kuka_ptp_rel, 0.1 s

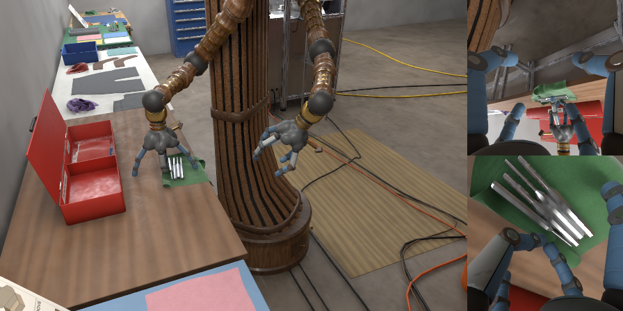R joints 10 -44 72 110 41 -92 -21, -129 -638 879, 0 0 -100, 61 -79 0, 0, tips 0 -10 175, 116 0 177, 0 8 174, -116 0 177. L joints -50 47 -39 46 63 -88 -138, 241 -474 932, -56 -12 -82, 71 -57 -40, 119, tips 0 70 179, 70 0 179, 0 -69 179, -69 0 179. Torso joints 531. Base. Camera 654 -1505 1599, -42 75 -51, 88 47 -3

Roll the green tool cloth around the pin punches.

R: PTP_REL {A1 0.15, A2 -0.12, A3 0.02, A4 0.42, A5 0.12, A6 -0.27, A7 0.11}
L: GRIP(119.5)
